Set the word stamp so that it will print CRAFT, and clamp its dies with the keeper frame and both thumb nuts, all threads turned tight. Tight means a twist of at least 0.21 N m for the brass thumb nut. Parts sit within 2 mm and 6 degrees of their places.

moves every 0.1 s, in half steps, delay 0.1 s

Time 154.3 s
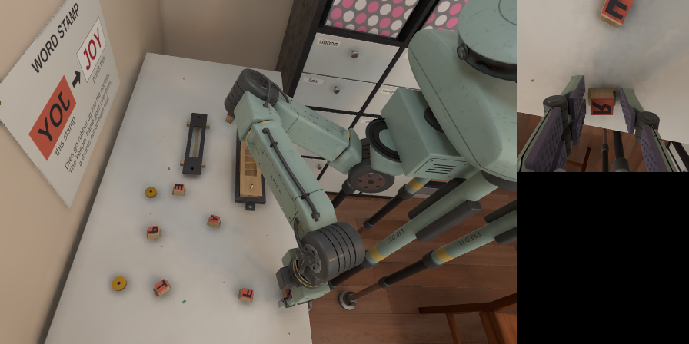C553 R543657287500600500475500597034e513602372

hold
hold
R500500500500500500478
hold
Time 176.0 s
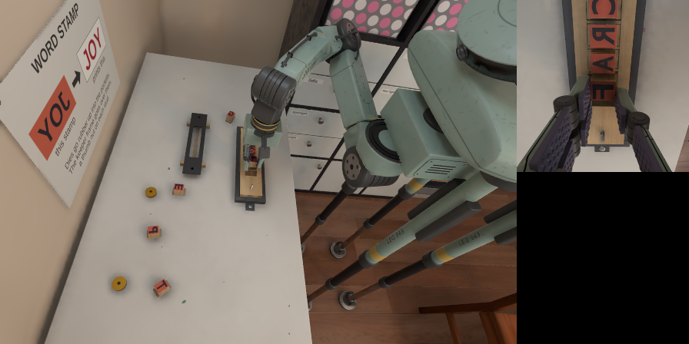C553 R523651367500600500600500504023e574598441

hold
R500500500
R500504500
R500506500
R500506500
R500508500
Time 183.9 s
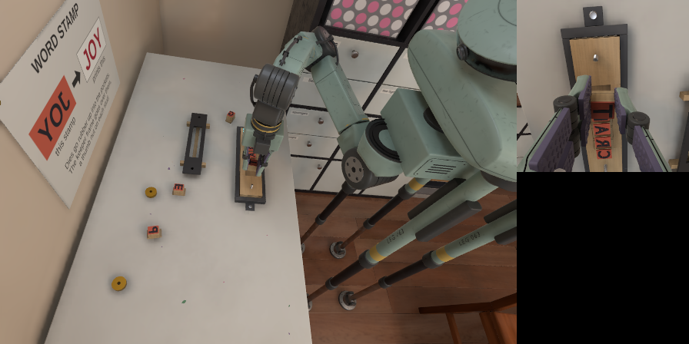C553 R523644361500600500400500499023e562604439

R502536506
R500536500500498500500
R500522500
R500510500
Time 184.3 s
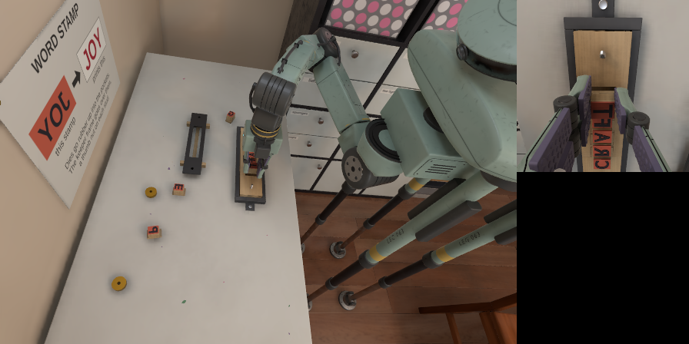C553 R523650361500600500400500497023e562607440

R500504500
hold
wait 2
R500502500
R500504500500502500500
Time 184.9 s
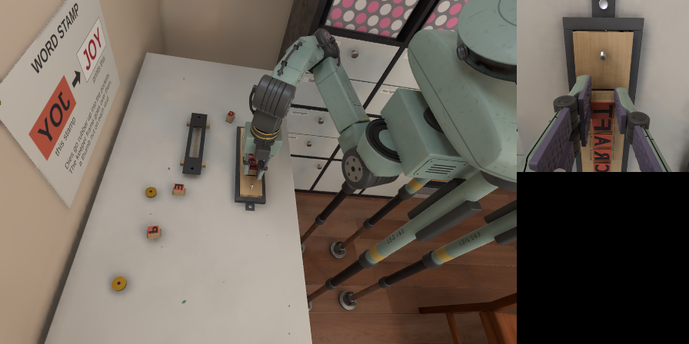C553 R523651361500600500400500497023e562607440

R500506500
R500508500
R500508500
R500508500
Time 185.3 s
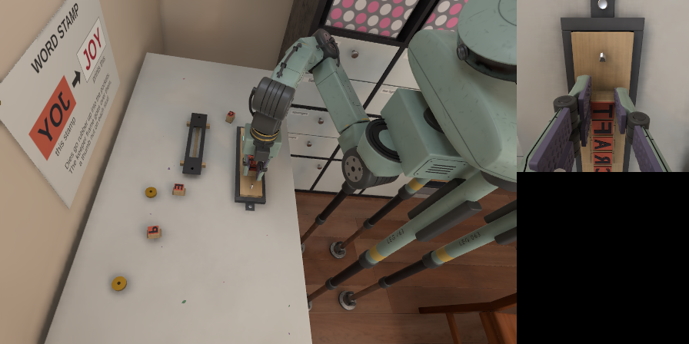C553 R523653361500600500400500498023e562608441

R500508500
R500506500
hold
hold
R500500500
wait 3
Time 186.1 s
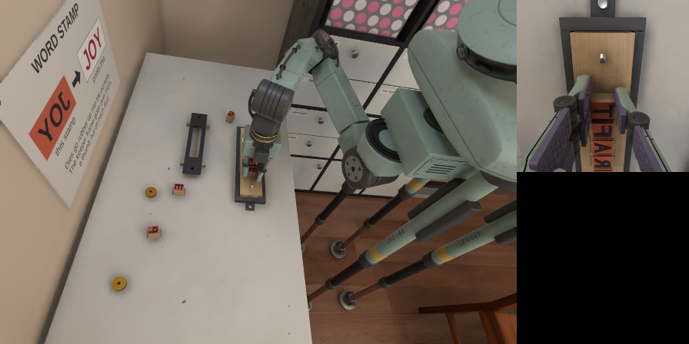C553 R523654361500600500400500498023e562609441

R500500500500500500511
hold
hold
hold
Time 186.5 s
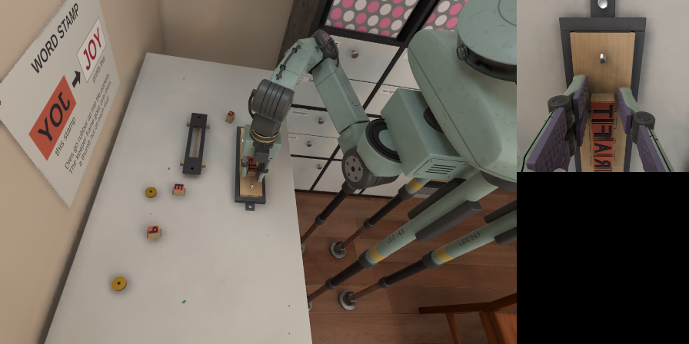C553 R523654361500600500400500498034e562609441

R500494500
R500478500
R497466502500500500534
R487470510
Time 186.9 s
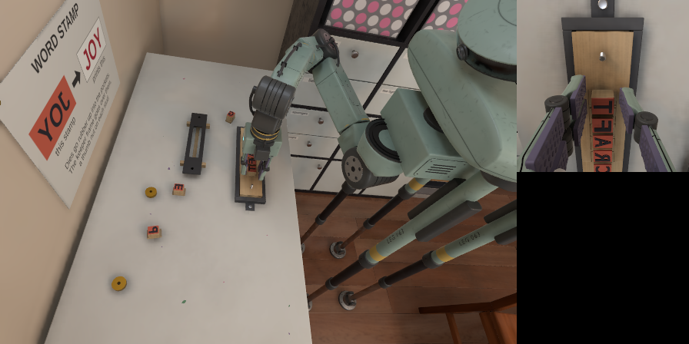C553 R523649361500600500400500498035e562607440

R470480521
R447488536e508490501
R430494550e516474498
R415496561e506486498
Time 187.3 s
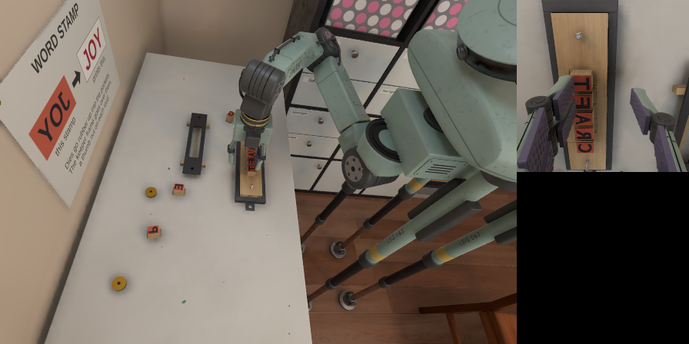C553 R515646367501600500400501498061e563606440

R409498566e490504497
R406500565e481510495
R408502564e478512494
R415508561e474514492
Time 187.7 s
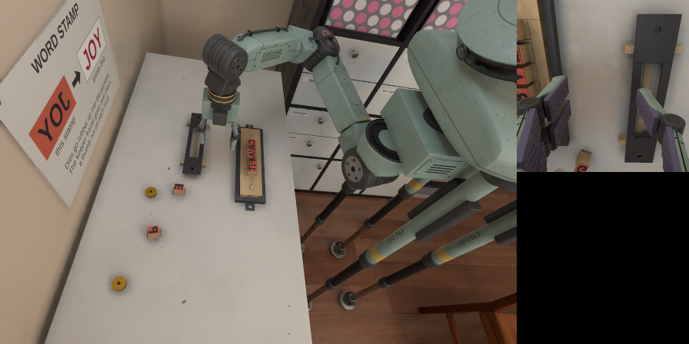C553 R495646381501600499400501498068e561606439

R430518550e477514493
R450530534
R472530519
R489518509
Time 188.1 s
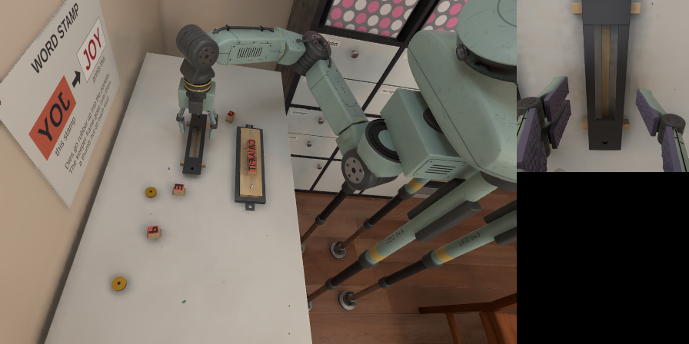C553 R482651390501600499400501498068e556609438

hold
hold
hold
R502510496
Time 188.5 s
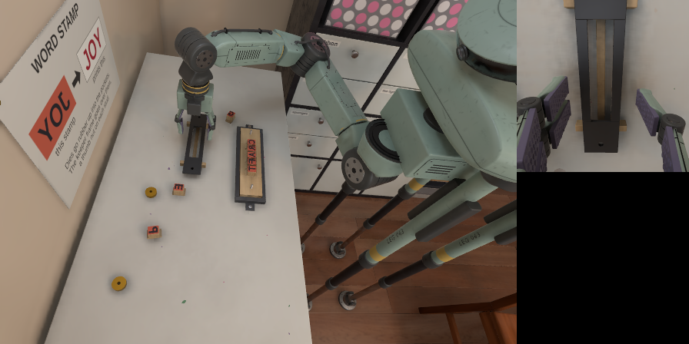C553 R482652391500600500400500498068e556610438

R504518495501498502496
R505522496
R502518499500500500490
R500514500
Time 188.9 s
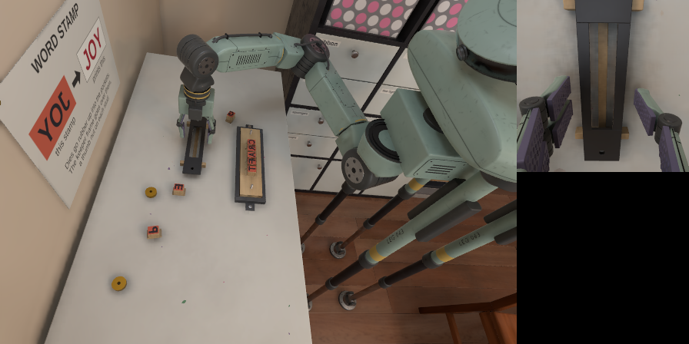C553 R482656390500600500400500497059e556612439

R500510500
hold
hold
R500500500500500500478
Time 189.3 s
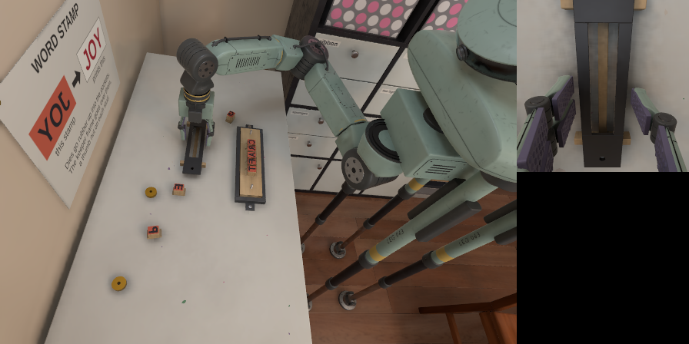C553 R482657390500600500400500497058e556613439

hold
hold
hold
hold
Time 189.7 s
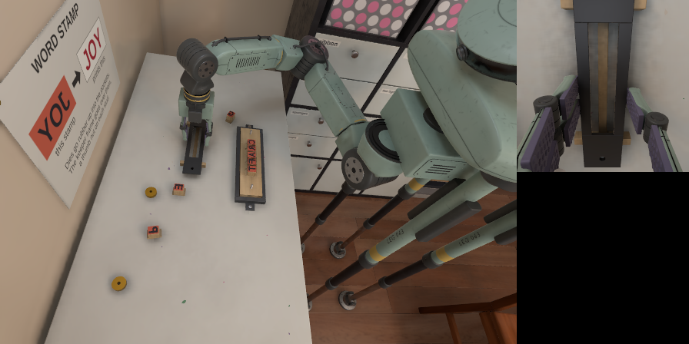C553 R482657390500600500400500497047e556613439

hold
hold
hold
R500480500
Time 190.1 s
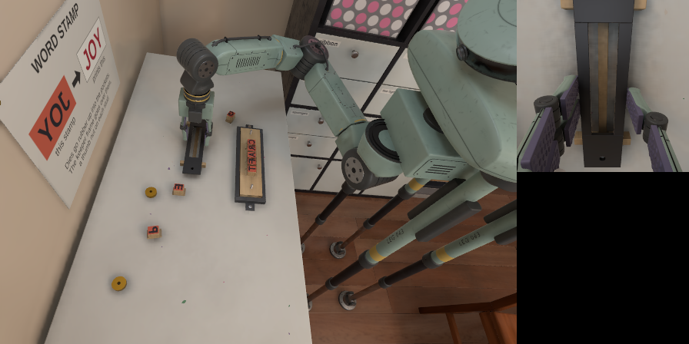C553 R482657390500600500400500497047e556613439

R502462499e505476496
R514454495e510470497
R531458491
R558468483
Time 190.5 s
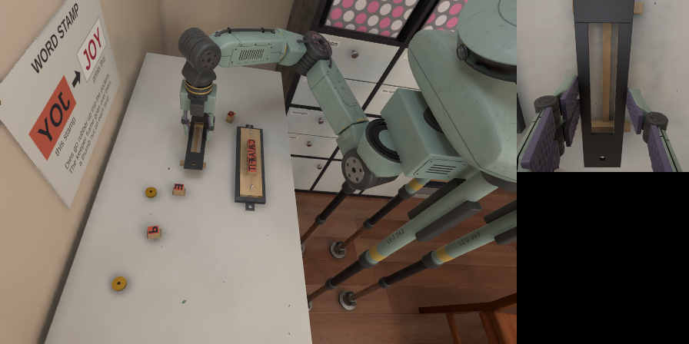C553 R485649389500600500400500497047e558608438

R586480476e549490520
R602492471e561490523
R612498468e563496522
R609502468e559502520
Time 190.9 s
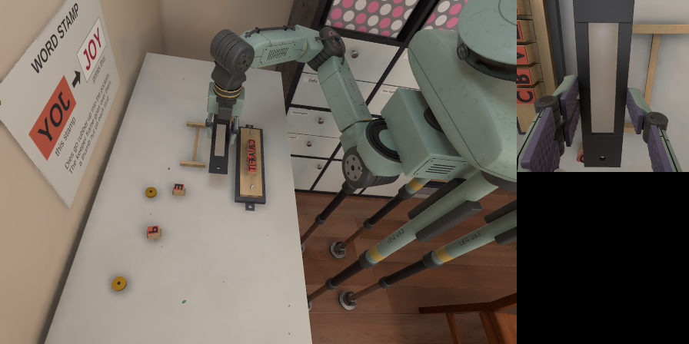C553 R506646383499600501400499497047e570606443

R595504472e547502514
R570502479e536498510
R543502487
R521510494
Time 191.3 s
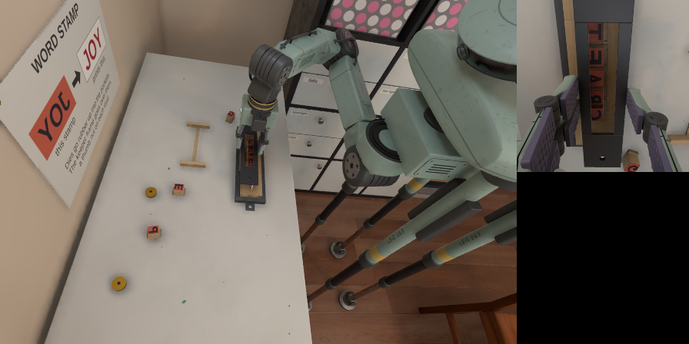C553 R522646378499600501400499497047e578606445

R506518498
R500514500
hold
hold
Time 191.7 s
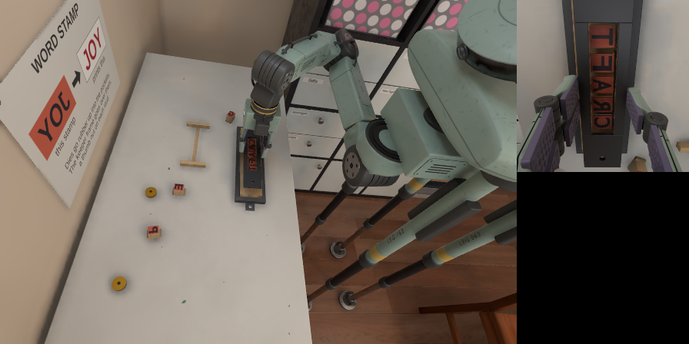C553 R522649378500600500400500497047e578608446

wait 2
R501502502
R501506502
R501508502
R500508500
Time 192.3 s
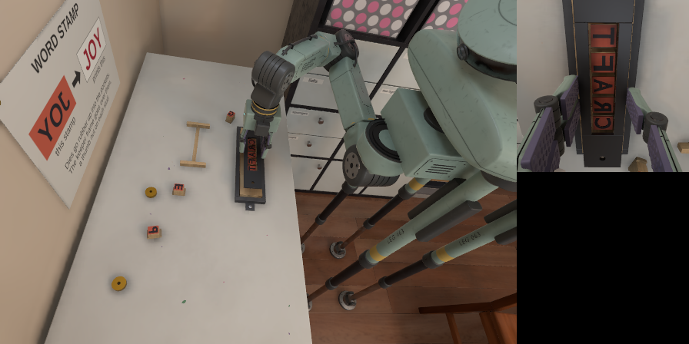C553 R523650378500600500400500497047e579608446

R500508500
R500508500
R500510500
R500510500
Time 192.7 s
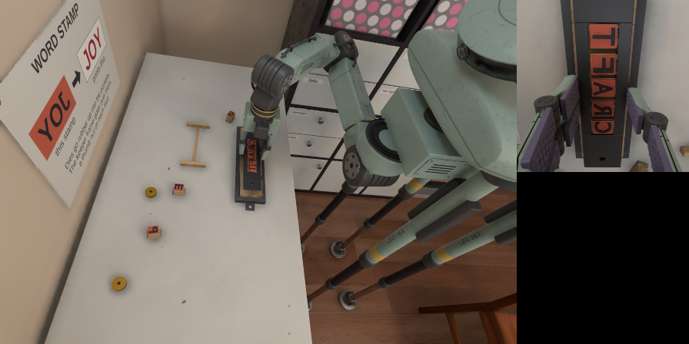C553 R523652378500600500400500497047e579610446

R500512500
R500512500
R500510500
R500508500
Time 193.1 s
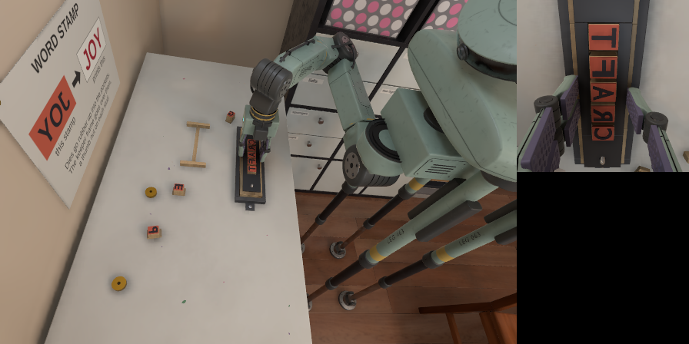C553 R523654378500600500400500497047e579611447

R500506500
R500504500
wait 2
R500502500500500500511
hold
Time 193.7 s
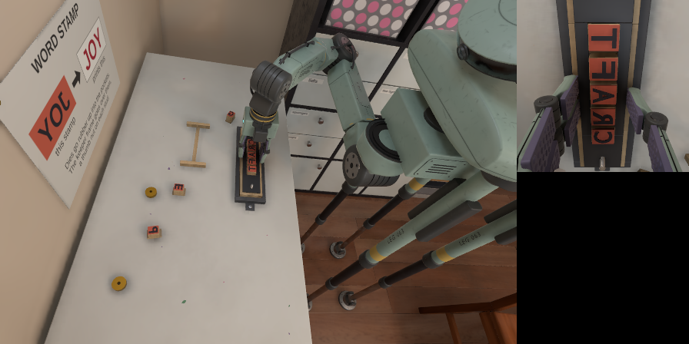C553 R523655378500600500400500497047e579611447

hold
hold
hold
hold
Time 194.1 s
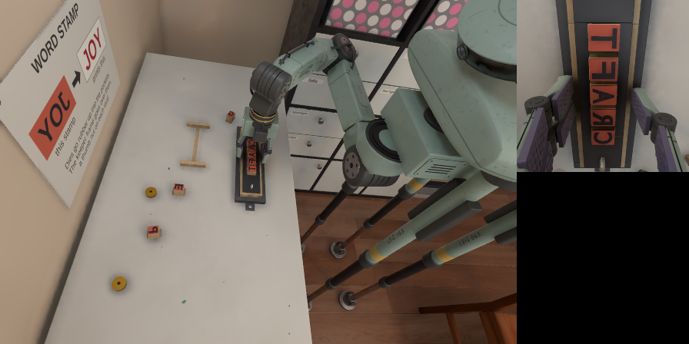C553 R523655378500600500400500497058e579612447

R500486500e503488498
R500462500e504476495
R495454494500498500490e494474492
R485468481500496500500e476478488
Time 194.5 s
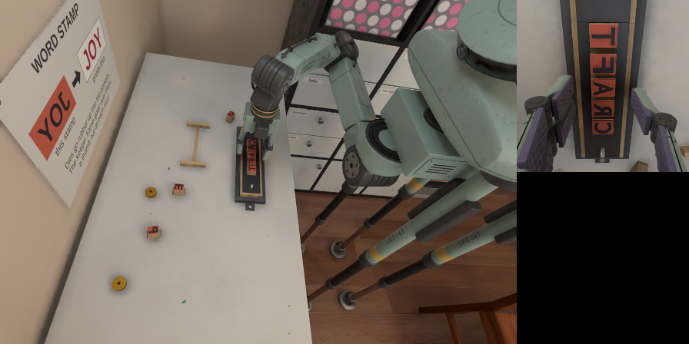C553 R522649378500600500400500497057e579608446

R468482459500490500500e446478479
R451488434500484500500e415478465
R436492415500476500500e393478451
R429498406500468500500e388484440
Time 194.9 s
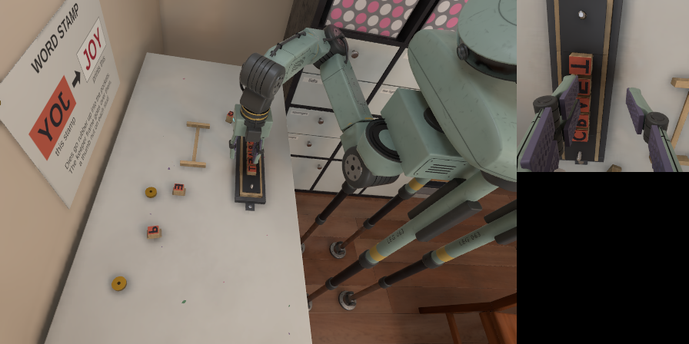C553 R515646368500600500401500488048e568604441

R426500398498460501500e386490429
R425500397498456501500e391498422
R426500398498452501500e399502416
R425500401500450503500e410506413
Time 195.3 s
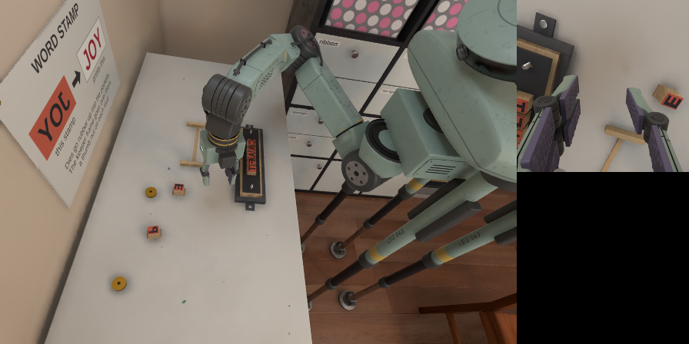C553 R499646346501600500409501459048e543602426

R424500399500450503500e415510407
R424500399498450501500e424512402
R424500399498450501500e433512398
R424500399500450503500e443512395
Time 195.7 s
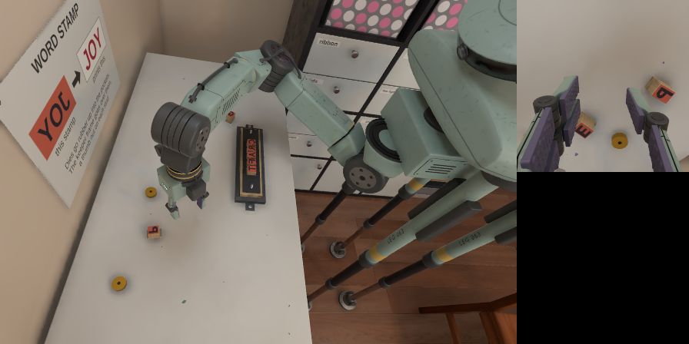C553 R481646322501600500433501425048e521604400

R424500399498454504500e451510388
R424502399498458504500e460510384
R425506401500464503500e469512379
R430510407500470503500e478514380
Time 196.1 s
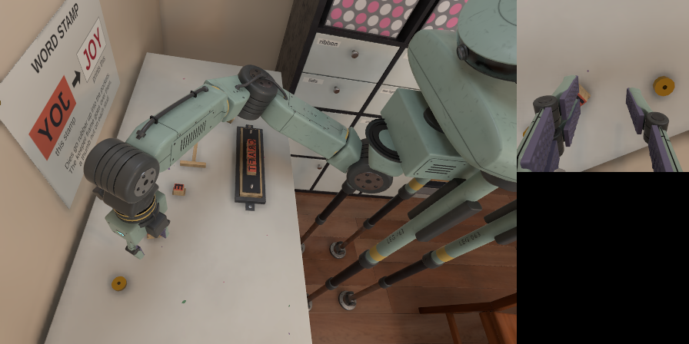C553 R467646303501600500457501410048e514605381

R443520427500480503500e488516403
R459532448498486504500e492518435
R476532473
R488516491
